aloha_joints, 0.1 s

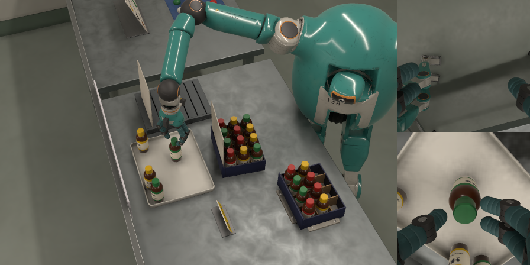R joints 74 111 -89 97 107 -67 -75, 325 -585 120, 0 -1 -100, 29 96 -1, 33, tips 0 -26 145, 12 25 147, -12 25 147. L joints 83 119 -65 113 -66 94 21, 296 483 287, -1 0 -100, 100 9 -1, 90, tips 0 54 146, 12 -53 147, -12 -53 147. Torso joints 484. Base. Camera 1572 -209 1619, -64 -15 -75, -18 98 -4
[1.444, 2.076, -1.135, 1.965, -1.161, 1.646, 0.372, 0.71, 0.000, 0.054, 0.146, 0.012, -0.053, 0.147, -0.012, -0.053, 0.147, 1.295, 1.931, -1.551, 1.685, 1.864, -1.175, -1.302, 0.26, 0.000, -0.026, 0.145, 0.012, 0.025, 0.147, -0.012, 0.025, 0.147, 0.484, 0.000, 0.000, 0.000]

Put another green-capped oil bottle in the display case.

[1.444, 2.076, -1.135, 1.964, -1.161, 1.646, 0.372, 0.71, 0.000, 0.054, 0.146, 0.012, -0.053, 0.147, -0.012, -0.053, 0.147, 1.275, 1.917, -1.563, 1.682, 1.860, -1.142, -1.299, 0.27, 0.000, -0.026, 0.145, 0.012, 0.025, 0.147, -0.012, 0.025, 0.147, 0.484, 0.000, 0.000, 0.000]
